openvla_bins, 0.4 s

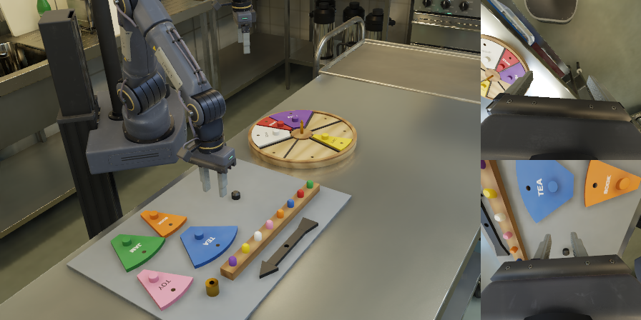R -63 71 1268, 6 85 53, -84 -24 48, 39. L 11 -402 1783, 6 85 52, -17 -51 85, 110. Base. Camera 1666, -6 -85 -52

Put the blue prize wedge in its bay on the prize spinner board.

103 167 93 129 143 138 89 128 128 128 128 128 128 255 128 128 128
